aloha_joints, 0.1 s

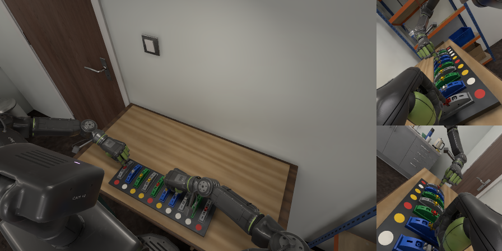R joints 83 41 -108 116 126 -23 -60, 329 21 72, -5 38 -93, -14 92 38, 0, tips 21 44 80, 17 47 124, 6 43 74, -10 40 66, -23 39 60. L joints 12 95 -42 119 152 -45 -100, 293 260 73, 4 -37 -93, -15 92 -37, 0, tips 21 -45 81, 17 -48 125, 6 -44 74, -10 -40 66, -22 -39 60. Torso joints 385. Base. Camera 78 -280 883, 53 40 -74, 59 -80 -1
[0.206, 1.660, -0.735, 2.074, 2.660, -0.788, -1.738, 0.00, 0.021, -0.045, 0.081, 0.017, -0.048, 0.125, 0.006, -0.044, 0.074, -0.010, -0.040, 0.066, -0.022, -0.039, 0.060, 1.450, 0.722, -1.880, 2.024, 2.192, -0.395, -1.042, 0.00, 0.021, 0.044, 0.080, 0.017, 0.047, 0.124, 0.006, 0.043, 0.074, -0.010, 0.040, 0.066, -0.023, 0.039, 0.060, 0.385, 0.000, 0.000, 0.000]

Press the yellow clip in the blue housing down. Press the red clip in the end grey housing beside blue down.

[0.197, 1.637, -0.742, 2.058, 2.642, -0.785, -1.745, 0.00, 0.021, -0.045, 0.081, 0.017, -0.048, 0.124, 0.006, -0.044, 0.074, -0.010, -0.040, 0.066, -0.022, -0.039, 0.060, 1.421, 0.719, -1.875, 2.009, 2.186, -0.397, -1.061, 0.00, 0.021, 0.044, 0.081, 0.017, 0.048, 0.125, 0.006, 0.043, 0.074, -0.010, 0.040, 0.066, -0.023, 0.039, 0.060, 0.385, 0.000, 0.000, 0.000]
